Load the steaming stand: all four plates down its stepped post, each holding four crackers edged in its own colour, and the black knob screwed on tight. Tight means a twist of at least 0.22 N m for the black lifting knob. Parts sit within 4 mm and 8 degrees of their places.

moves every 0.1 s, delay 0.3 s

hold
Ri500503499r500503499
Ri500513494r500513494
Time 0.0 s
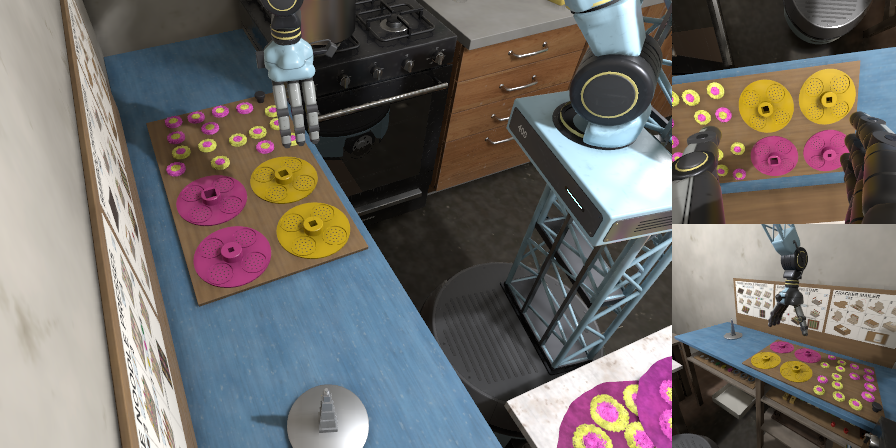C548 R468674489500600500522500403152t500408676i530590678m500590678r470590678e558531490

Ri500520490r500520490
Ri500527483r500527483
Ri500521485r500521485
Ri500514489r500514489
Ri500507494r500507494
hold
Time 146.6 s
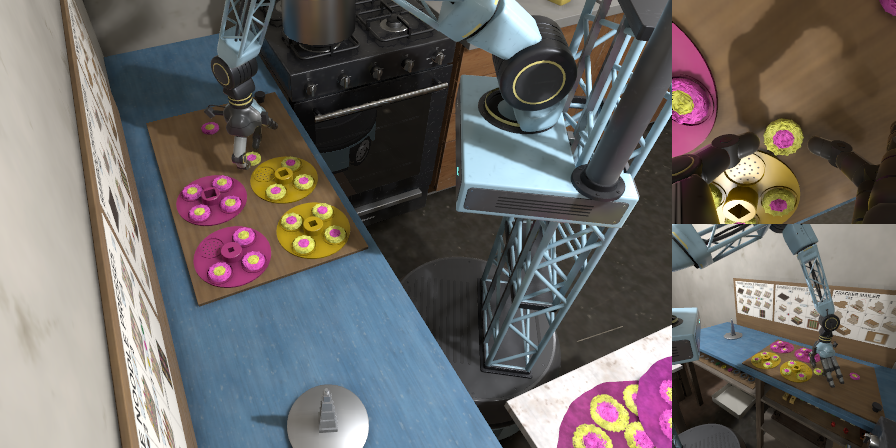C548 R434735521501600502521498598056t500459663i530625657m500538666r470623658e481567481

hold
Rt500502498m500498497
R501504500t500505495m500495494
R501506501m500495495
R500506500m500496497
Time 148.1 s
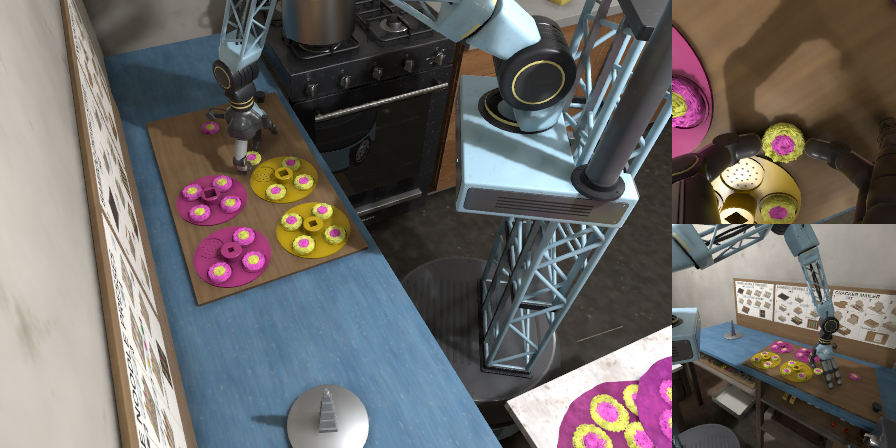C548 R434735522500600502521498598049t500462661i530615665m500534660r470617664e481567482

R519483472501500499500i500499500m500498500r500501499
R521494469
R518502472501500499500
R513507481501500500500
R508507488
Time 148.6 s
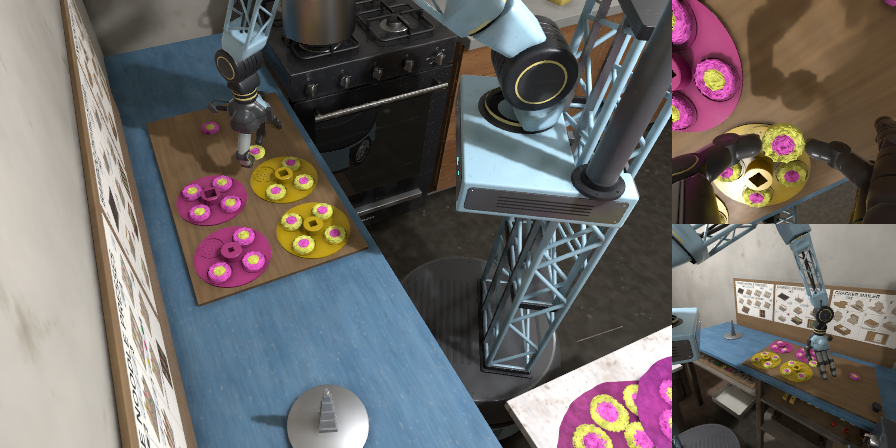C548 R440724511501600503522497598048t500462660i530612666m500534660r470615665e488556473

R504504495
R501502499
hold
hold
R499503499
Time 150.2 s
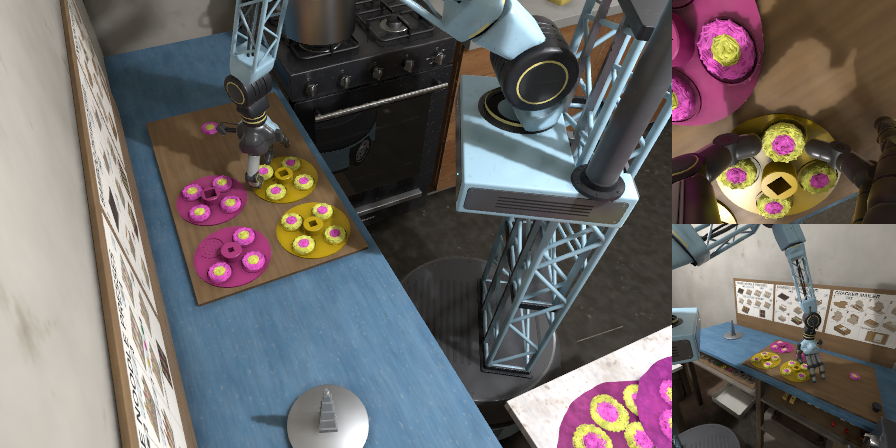C548 R444734505501600504522496598050t500462660i530613666m500535661r470614665e484561471

Rt500499502i500507495m500503505r500507494
R500499500i500509494r500507494
Ri500508494r500505496
Ri500505496r500505496
R500499500t500500499r500505496
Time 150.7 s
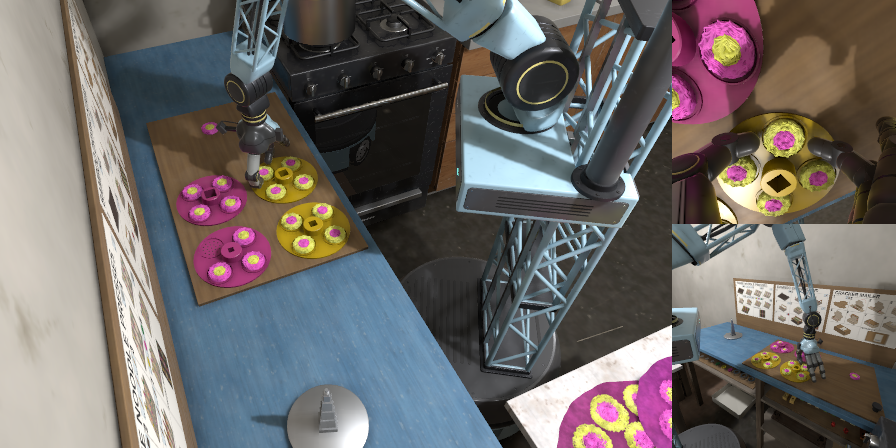C548 R444733505501600504522496598057t500459665i530619662m500539666r470616664e485560471

R500493501i500502498r500505495
R499486502r500504496
R491480511r500504496
R481480522r500503497
R470487533499500499500e496507516
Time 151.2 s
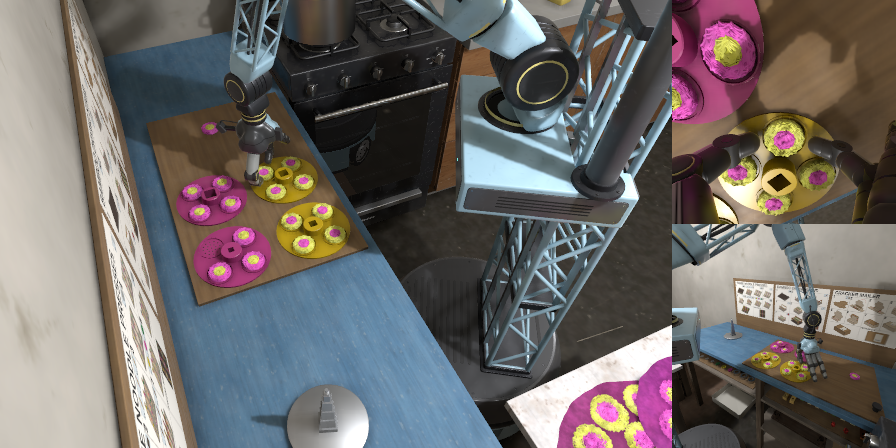C548 R444731505501600504522496598056t500460664i530624658m500539666r470621661e486558471

R465495540e490516523
R463499543r500503497
R462500543r500506494
R462500542
R463501543499500501500r500507494
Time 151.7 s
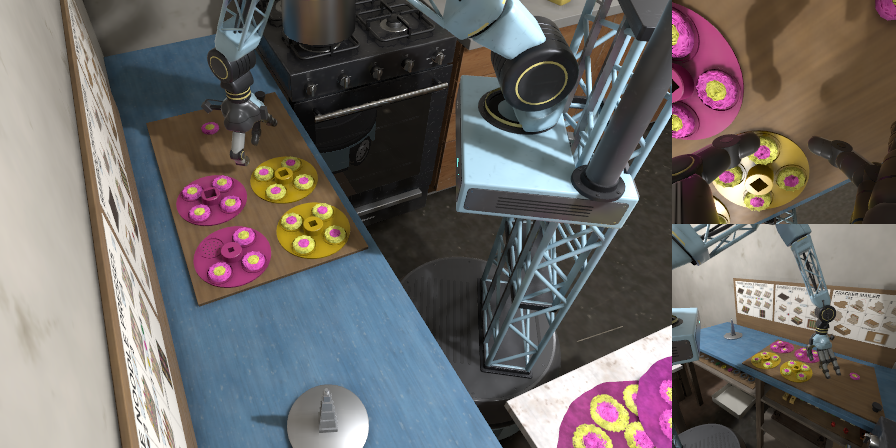C548 R429724522502600503522497598056t500460664i530625657m500539666r470618663e484563478

R463501543
R463501542r500504497
R466503538r500503497
R471504534
R479505525500500501500r500501499
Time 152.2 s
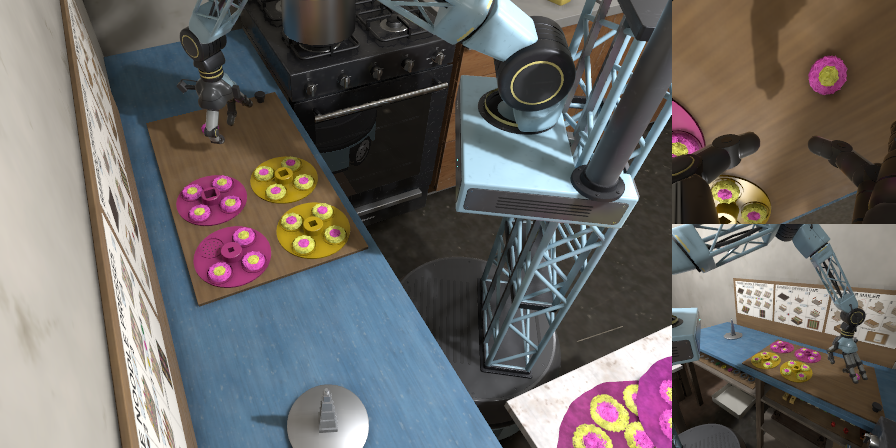C548 R411725542502600502521498598056t500460664i530625657m500539666r470623659e477578491

R486505515
R493503506
R498501502
hold
hold
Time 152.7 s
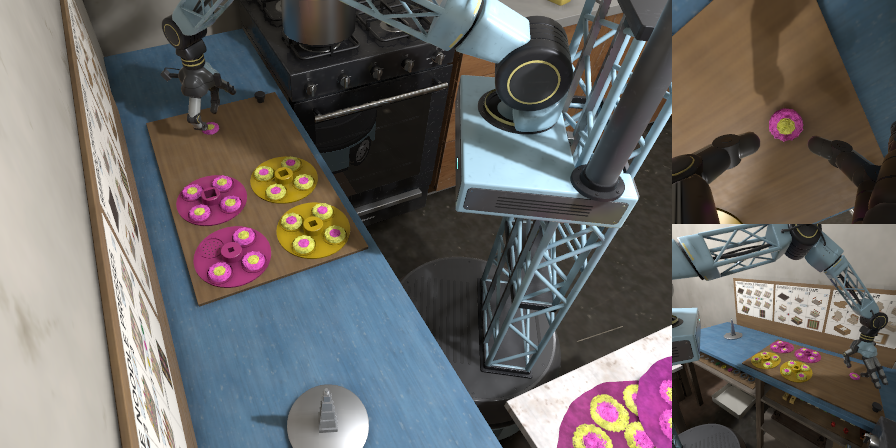C548 R400727556502600502521498598056t500460664i530625657m500539666r470625657e473589499

R500504500
R501509500500500501500
R501515500
R501517500
R500515500
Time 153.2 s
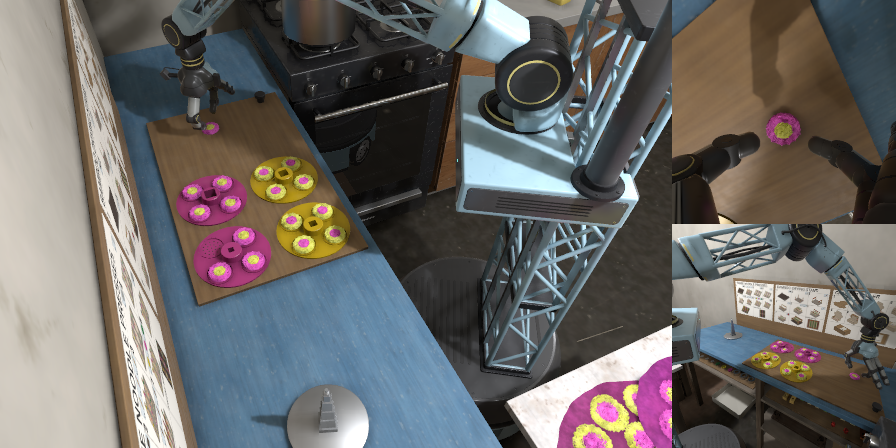C548 R399728556501600502521498598056t500460664i530625657m500539666r470625657e473590499

R500511500
R500505500
R501503501
hold
Rt500499501
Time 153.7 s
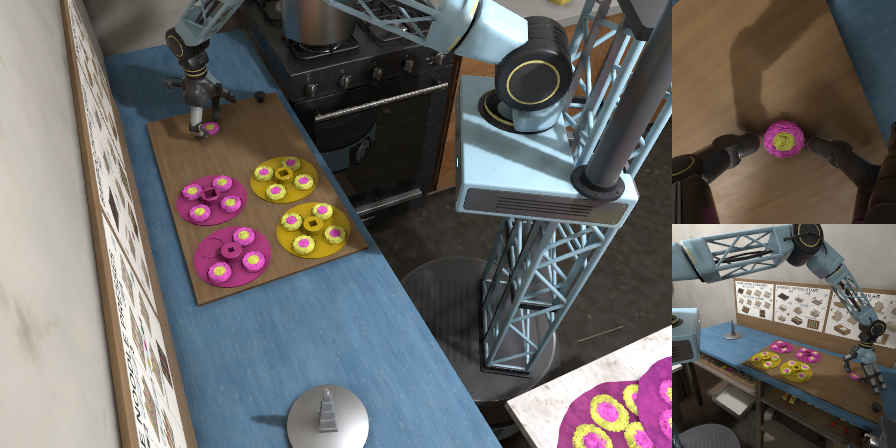C548 R399735556500600502521498598056t500460663i530625657m500539666r470625657e472594500

Rt500501498m500498497
R501505500t500505495m500495494
R501507500m500495494
R501507501m500496497
R500506501t500500502m500500501
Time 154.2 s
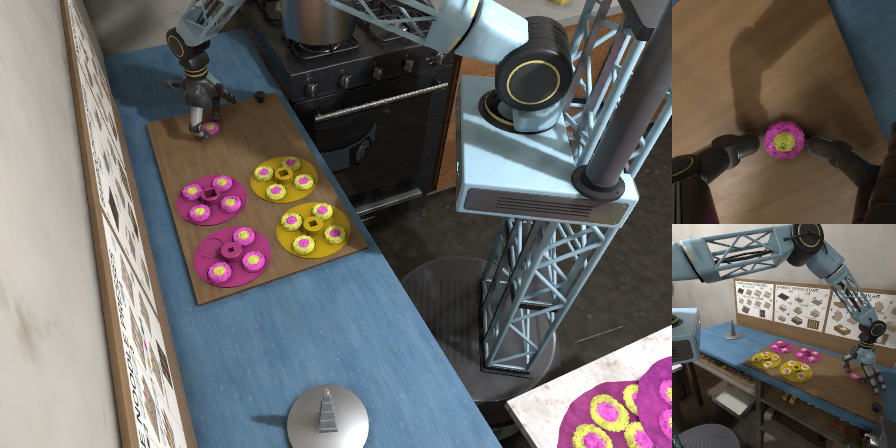C548 R399736556500600501521499598050t500462660i530625657m500535662r470625657e472594501

Rt500498505i500496504m500498501r500496503
Ri500493506r500494505
R501504501t500500502m500497498r500493506
R501503501r500494505
R501498501i500496503r500495504
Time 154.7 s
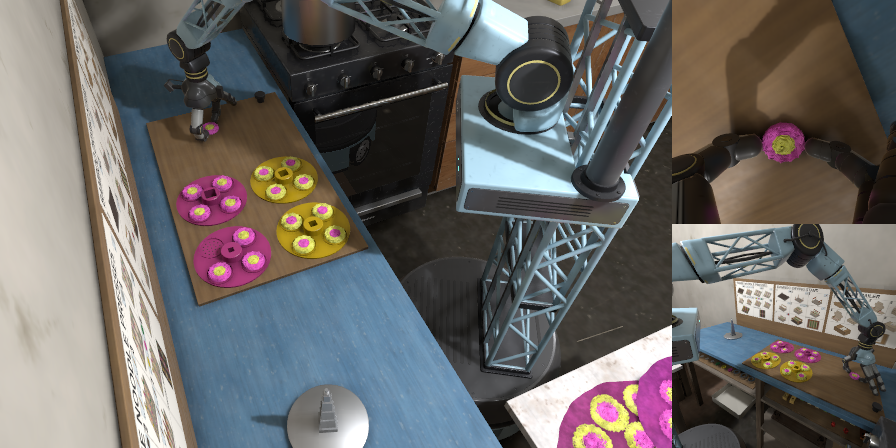C548 R399736556500600501521499598048t500463660i530620661m500534662r470620661e472595501

R501490500
R501479495t500502500i500496503m500498500r500498502
R502471488t500503498i500497502r500498501
R505475472501501500500r500500499
R507483458
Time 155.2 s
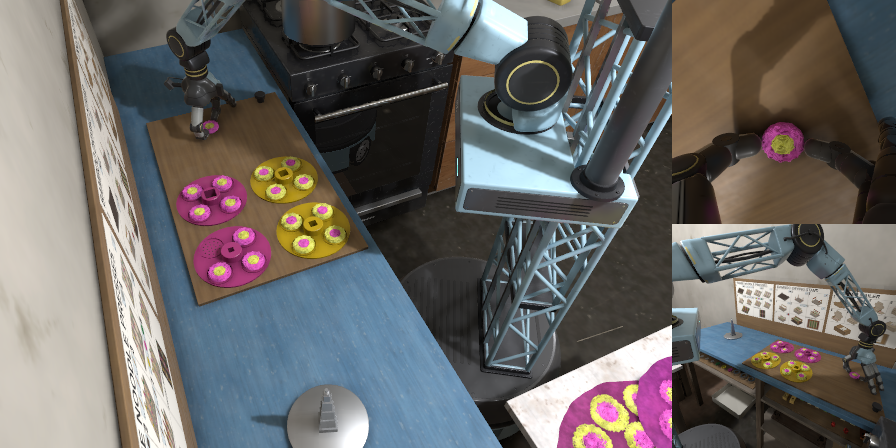C548 R400730555500600502521498598048t500462660i530615665m500533660r470615665e473591500

R508492448r500499500
R509497446501501499500
R509500445
R508499445501501499500
R509500445501502499500
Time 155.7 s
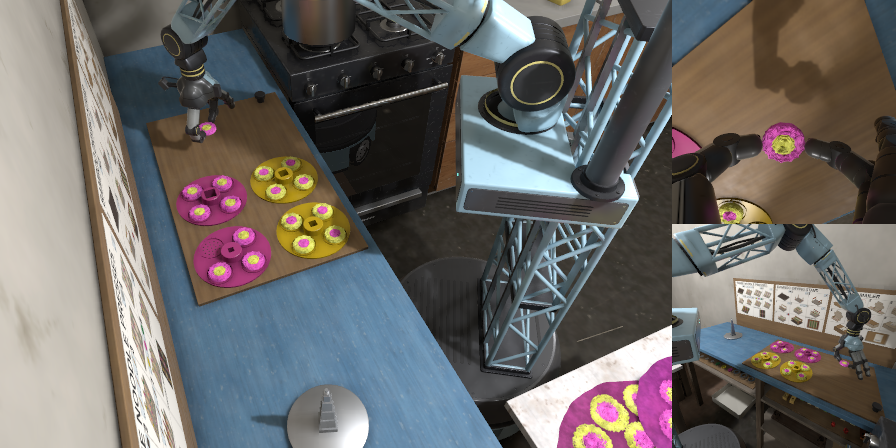C548 R404724532500600503523497597048t500463659i530613666m500534661r470613666e475578484

R509500446
R509500445501501499500
R509499446501501499500
R509500445501501499500
R509501446501501499500
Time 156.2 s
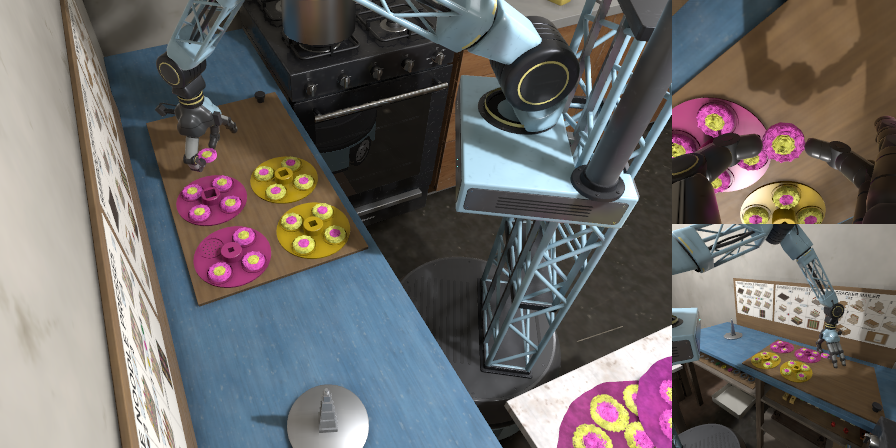C548 R408724506501600505525495597048t500463659i530613666m500534661r470612666e478571465

R509500446501501500500
R508499445501501500500
R509500445501501499500
R508501445501502499500
R509502447
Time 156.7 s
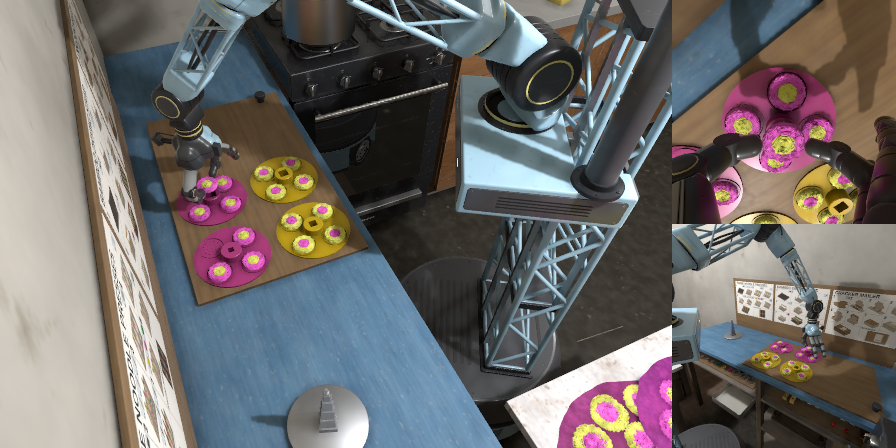C548 R412724477501600507527493596048t500463659i530613666m500534661r470612666e483568444

R509502449
R508503455
R506505463500500499500
R504506474
R502505484
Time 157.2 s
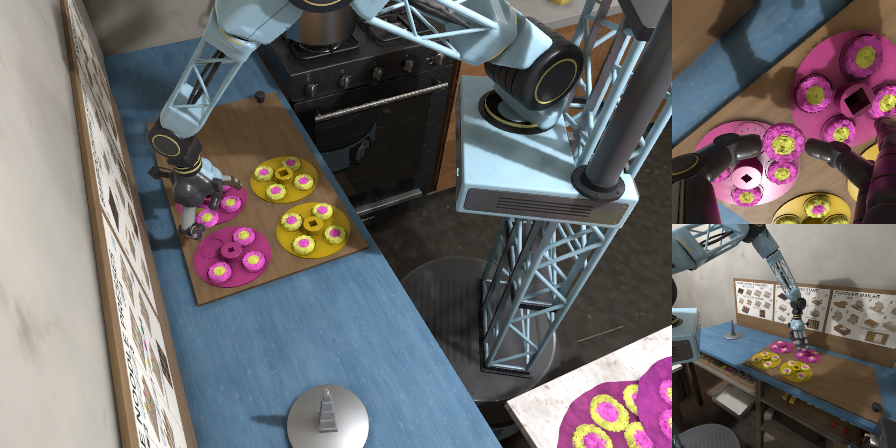C548 R417725448502600508529492595048t500463659i530613666m500534661r470612666e489568427

R501503493
hold
hold
hold
R501503499500501501500
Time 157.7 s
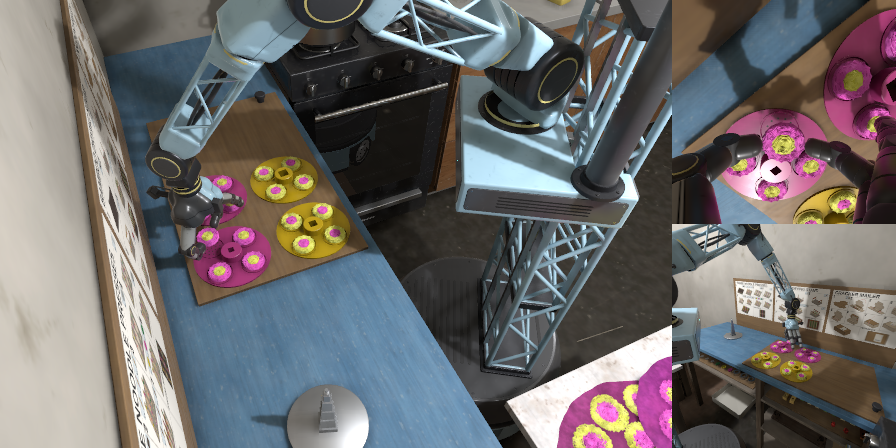C548 R418727442503600508529491595048t500463659i530613666m500534661r470612666e490570422

R502507499
R502512498
R501514499
R500512500
R500508501
Rt500501500m500499500
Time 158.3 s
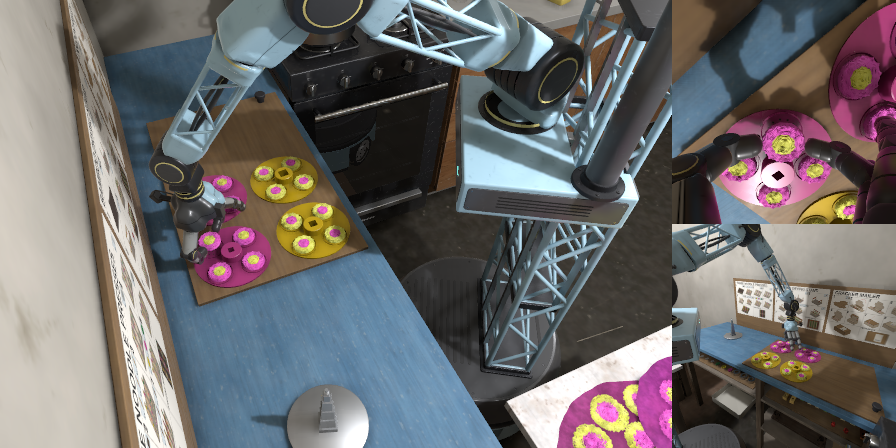C548 R419732442502600508530491595048t500463659i530613666m500534661r470612666e489573421

R501500500t500500501m500500501
Rt500499501m500501501
R500498500t500499502m500501502
Rt500498503m500501503
R500498500t500498503i500501499m500502504r500501500
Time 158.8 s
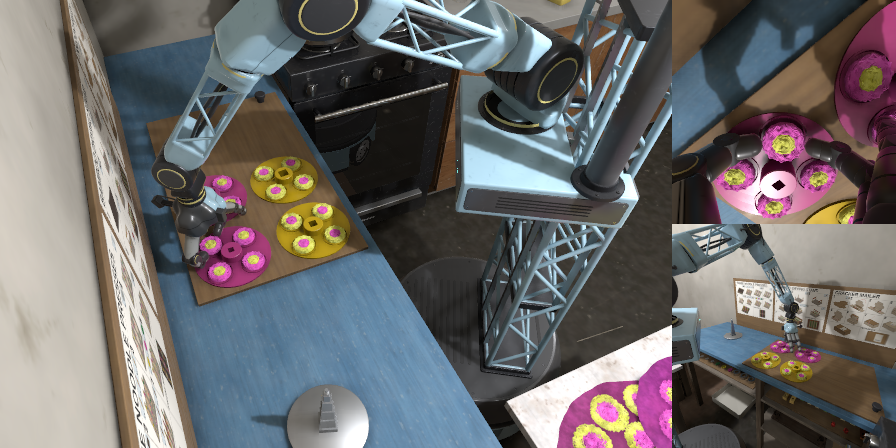C548 R419734442502600508530492595050t500462660i530613666m500535662r470612666e488574421

Ri500504497m500502503r500505497
Ri500505496
Ri500507495r500507495
Ri500507495r500506495
R500499500t500499500
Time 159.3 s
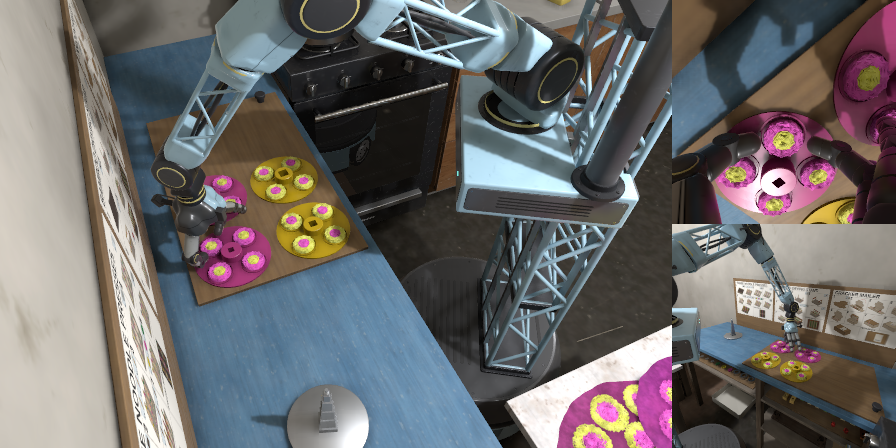C548 R419733442502600508530492595055t500460664i530616664m500538666r470616664e488573421

R500494500t500498500r500502498
R500487501
R500479501t500499500i500501499r500502498
R500474500
R500477499r500502498
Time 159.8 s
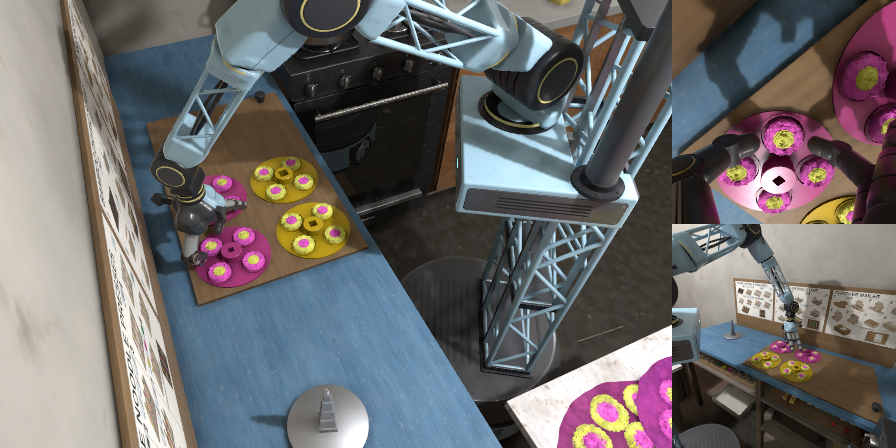C548 R419731442502600508530492595056t500459664i530623659m500538666r470622659e489572421

R500483499i500502498
R500492501
Ri500503497
hold
hold
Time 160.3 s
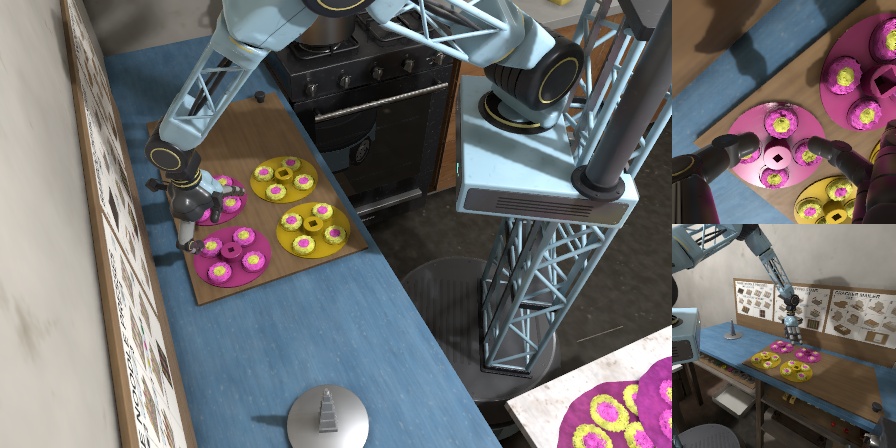C548 R419721442502600508530492595056t500459664i530622659m500538666r470624657e493565421

Rt500498502m500503502
Rt500486510i500504496m500514509
Rt500467514m500533513
Rt500460511m500538510
Rt500466504m500531504
Rm500521499
Rt500490498
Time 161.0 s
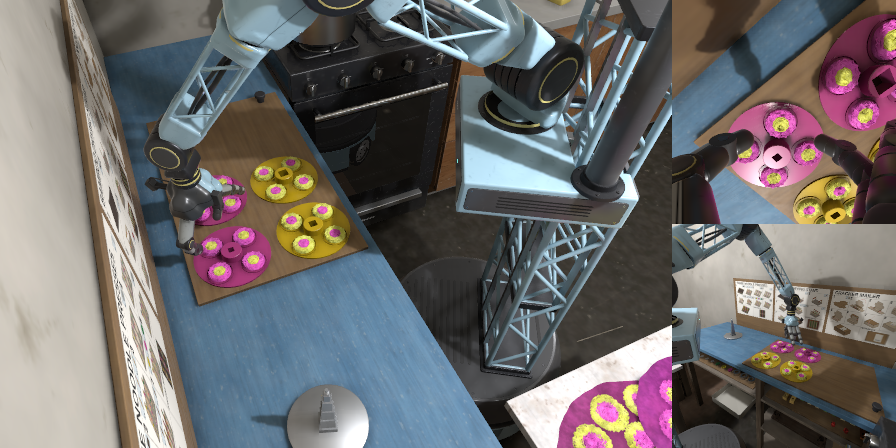C548 R419721442502600508530492595102t500437676i530622659m500563678r470624657e493565421

Rt500494498
hold
R500496501t500501499i500502498m500496500
R499491502t500506500m500493500
R499489510500497501500t500509500m500490500
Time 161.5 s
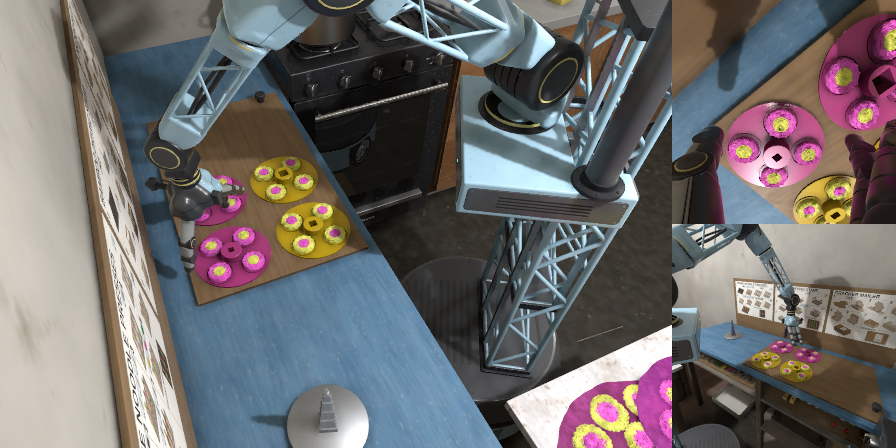C548 R419721442502600508530492595152t500409677i530622659m500591678r470624657e493565421

R498492522500492503500t500510499i500503497m500490499
R497497531500488506500t500509499m500490499
R497499532500485508500t500508499m500490499
R498499530499484508500t500507500m500490500
R497499531499483509500t500507500m500490500
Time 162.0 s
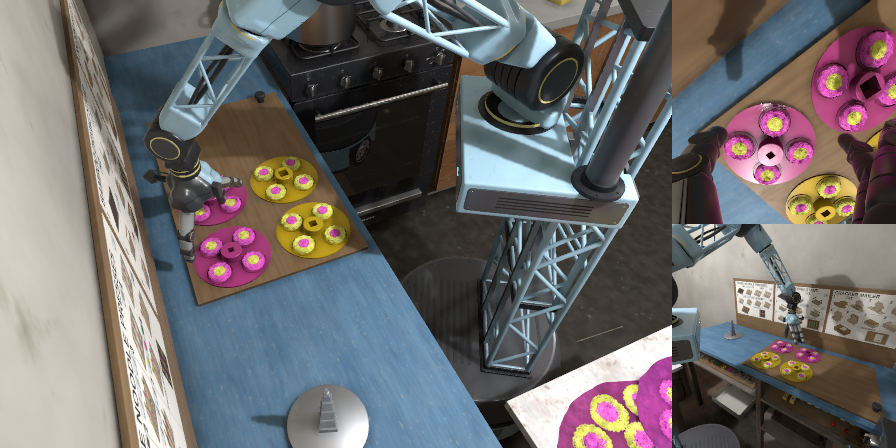C548 R418717448498600508523492597135t500419676i530621660m500577678r470624657e494561428

R497500531498484509500t500507500m500489500
R498501529497485508500t500508500m500489500e497489551
R498501527497486507500t500508500m500489500e497492549
R498502523497487506500t500508500m500489500e497495550
R497502521497488505500t500508500m500489500e498497552
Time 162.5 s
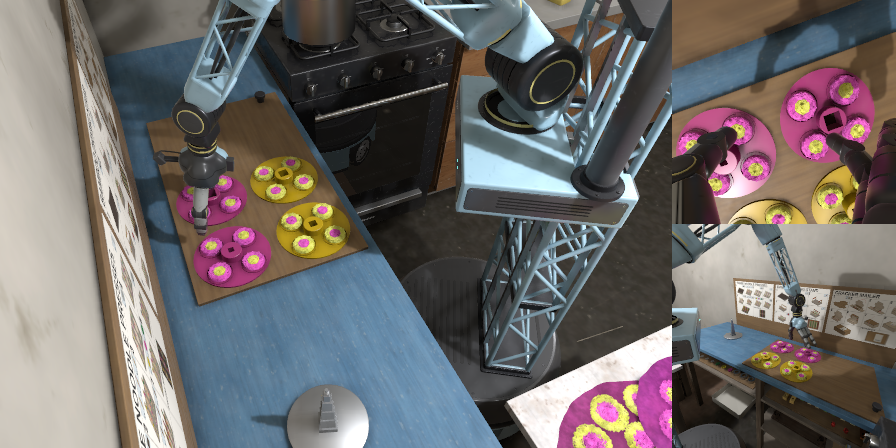C548 R416717465480598503492496600106t500431676i530620661m500560678r470624657e492553450

R498503521497489505500t500509499m500489500e499500554
R498504520497490505500t500509499m500495500e500502556
R498506520497490505500t500510500m500495500e501505558
R498507518497491504500t500509500m500496500e501508554
R498508515497494503500t500510500e500510545
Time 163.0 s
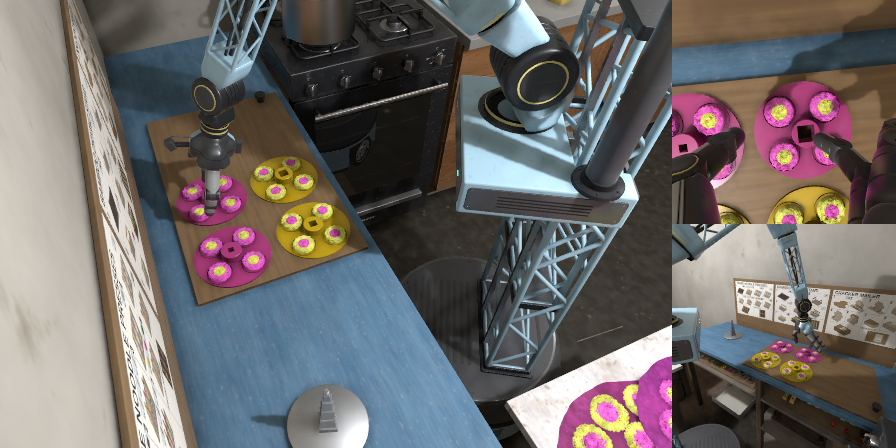C548 R414719476471596493471498596079t500442676i530620661m500544678r470624657e491552476

R499507510498497502500t500501500m500499500
R500504505t500502500i500502498m500495500r500498503
R500501501t500501500i500504496m500499500r500501500
Rt500505500
Rt500505500
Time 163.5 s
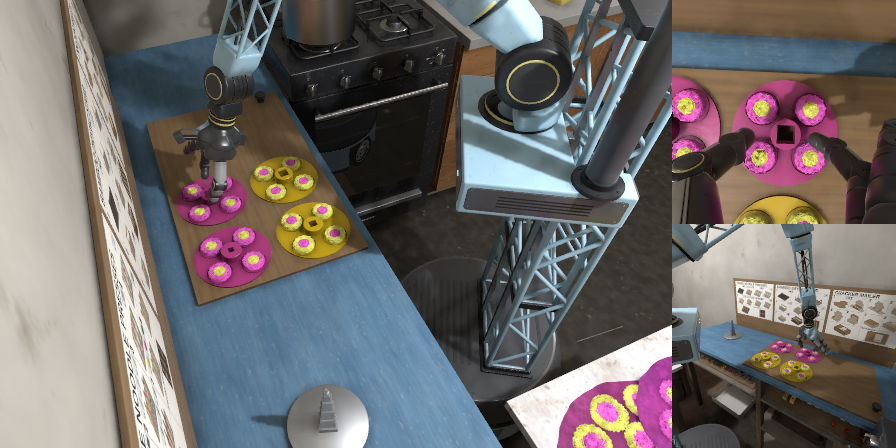C548 R413722483468594488462499592066t500451676i530620661m500540678r470624657e491556493

R500502501t500505500m500501500
R500507501499499499500t500502500i500504497m500497500r500498502
R499512501499498499500t500502500i500503497m500501500r500499500
R499517502i500505496m500501500
R500518501r500501499
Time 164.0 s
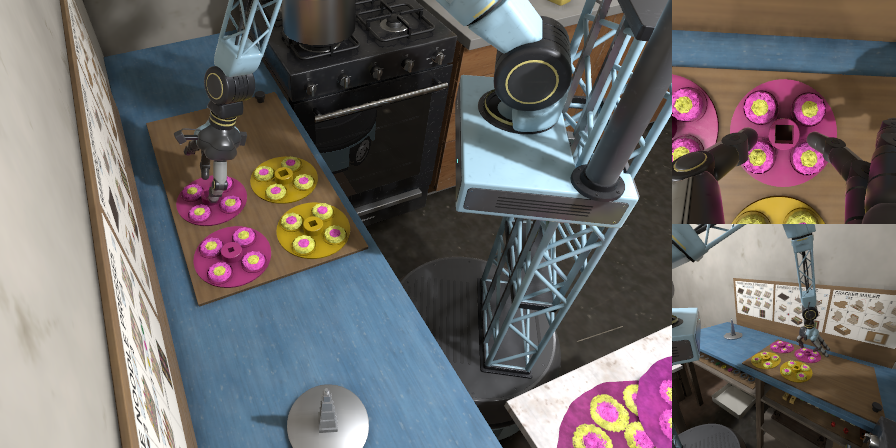C548 R413723483468594487462499592061t500456676i530620661m500540678r470625656e491557494

R500514500r500503497
R500508500r500503497
R500503500r500505496
hold
hold
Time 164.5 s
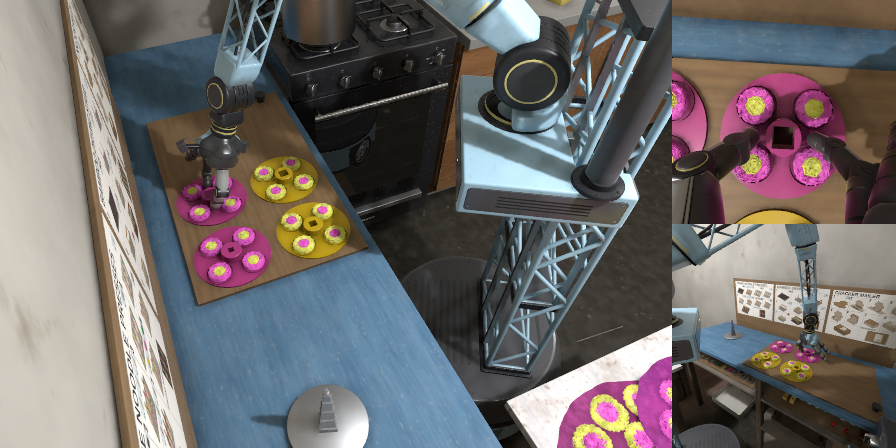C548 R413730484469594486460500592060t500457676i530625657m500540678r470621661e487563498

Rt500503500m500497500r500502498
Rt500507500m500493500
Rt500510500m500490500
R500501500500499500500t500508500m500493500
Rt500504499i500498501m500496499r500501499
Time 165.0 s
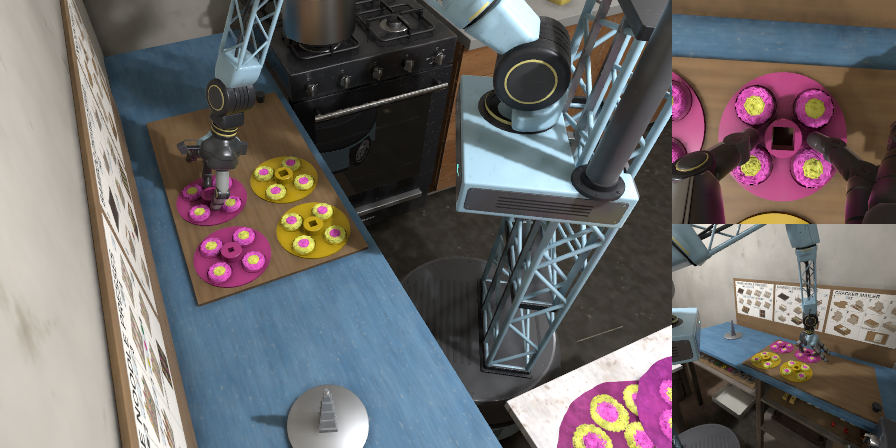C548 R413730483469594486460500592057t500459676i530625657m500538678r470623659e487563498

R500501501500500500500t500505499i500494505m500492498r500498502
Ri500493506r500493505
R500501500t500506499i500492506m500492499r500491507
Ri500492506r500492506
Ri500492506r500497502
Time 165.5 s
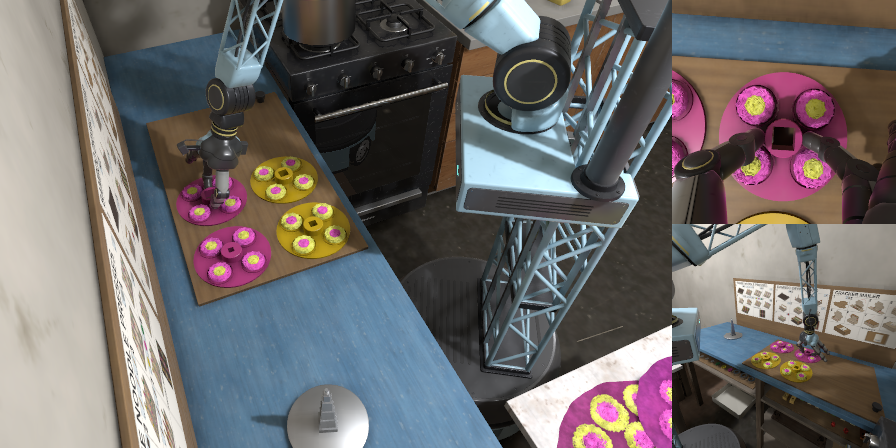C548 R413731483469594486460501592044t500464676i530620661m500532677r470618663e487563499

Rt500507499i500492505r500499501
Ri500492505
R500498500t500506499i500492505m500492498r500501499
R500492500i500492505
R501484497i500492504r500499500
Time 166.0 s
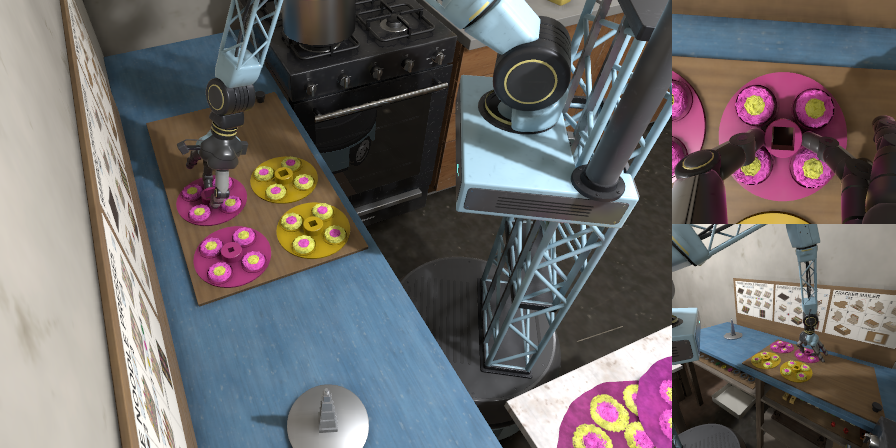C548 R413730483469594486460501592044t500465676i530608669m500532678r470608671e487563499

R505476491i500495502r500496502
R511477479i500497501r500495503
R518485464500501500500i500497501r500494503
R524494453500502500500
R526499449500502500500
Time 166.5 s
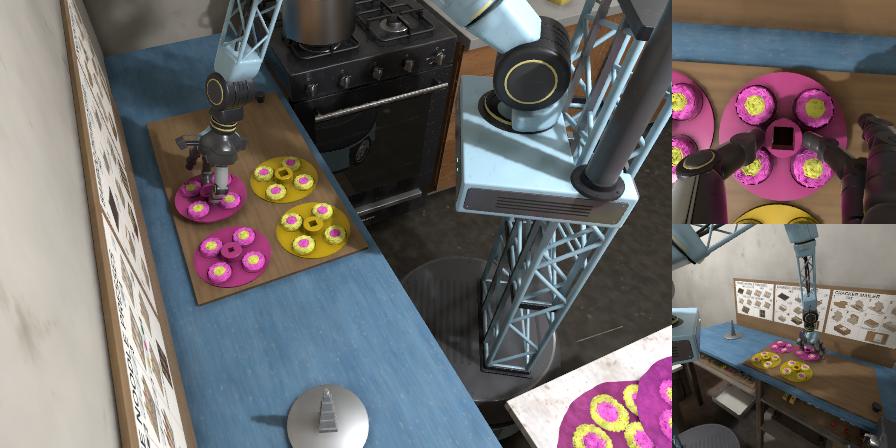C548 R415723479469594486460500592044t500465676i530597675m500532678r470605672e491556494

R526499449500503500500r500496502
R526499449500503499500
R527498448500503499500
R526497448500503500500r500497501
R526495450500503500500
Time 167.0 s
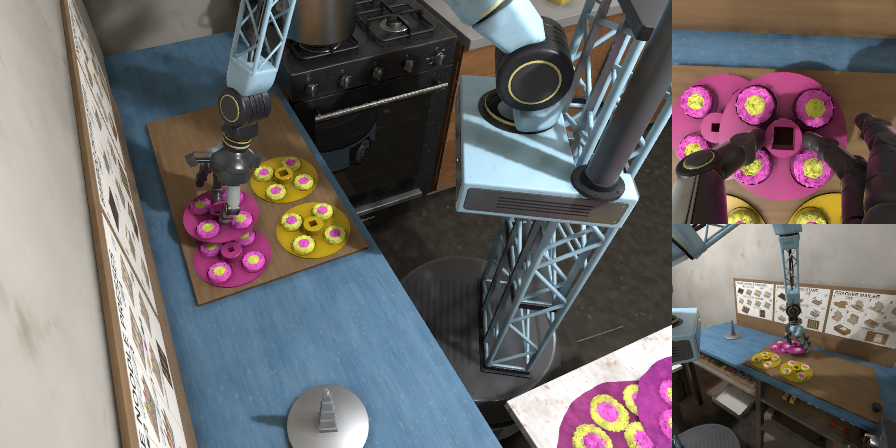C548 R428721454468594487464500593044t500465676i530595676m500532678r470598675e493550480

R527493450500503500500
R526489450500503500500
R525486451500503500500e519487456
R523483453500503499500e522486460
R523481456500503499500e523485467
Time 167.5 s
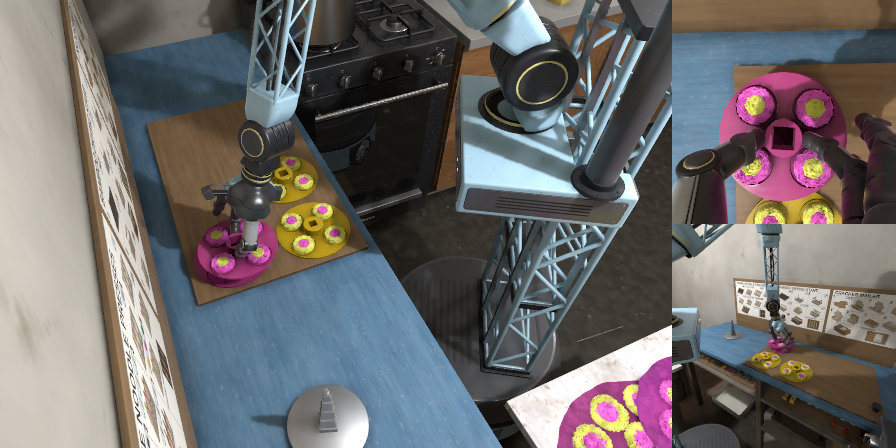C548 R442719427467594489470500595044t500465676i530595676m500532678r470595676e498546460

R521478458500503500500e524485474
R520476461500502500500e522486485
R520476462500502500500e519487492
R520474462500503500500e519487494
R522472459500503500500e519488494
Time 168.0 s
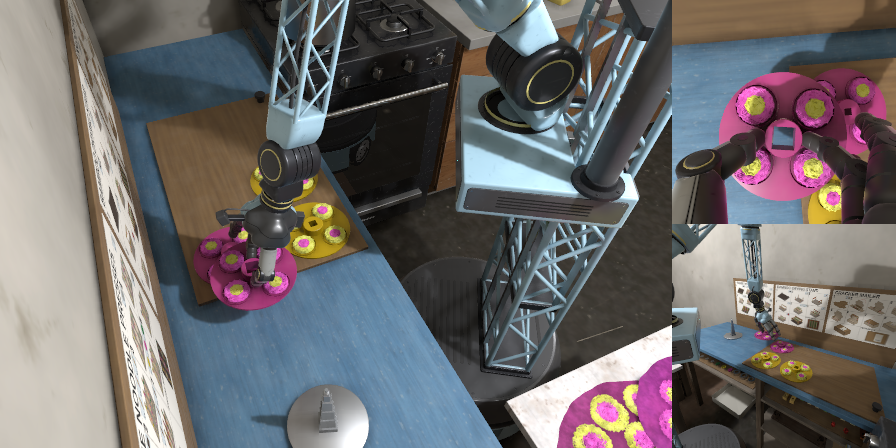C548 R452710406467594491475501597044t500465676i530595676m500532678r470595676e509538445

R523470456500503500500
R523471455500503499500
R523476454500503499500
R524482452500503500500
R525489450500503500500
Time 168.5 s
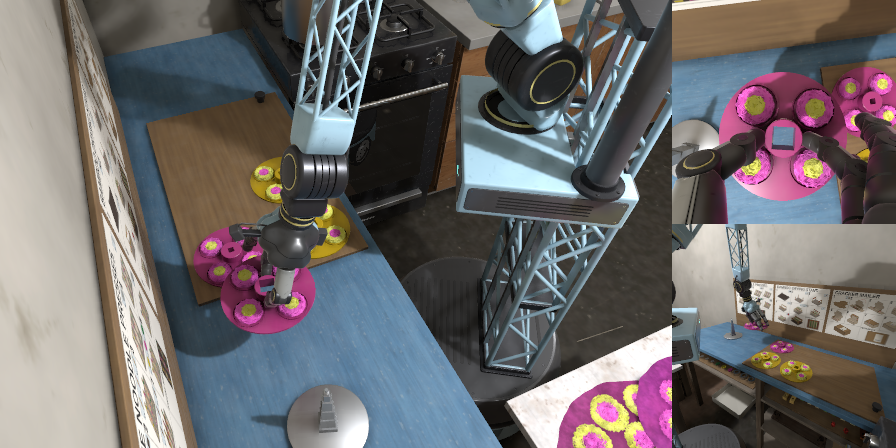C548 R463695385466594493480500598044t500465676i530595676m500532678r470595676e519532442

R526496449500503500500
R524501450
R524503451499501500500
R522503458e503511471
R518502466
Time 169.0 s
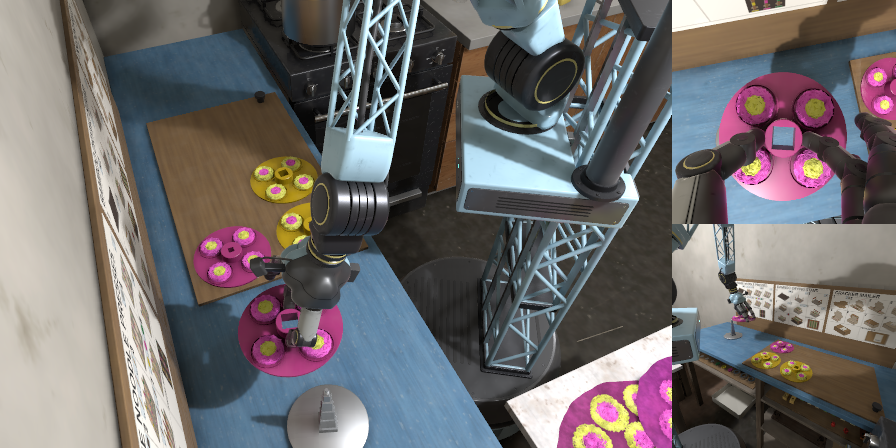C548 R477689357466594495486500599044t500465676i530595676m500532678r470595676e521535430

R513501475
R508500484
R505500492
hold
hold
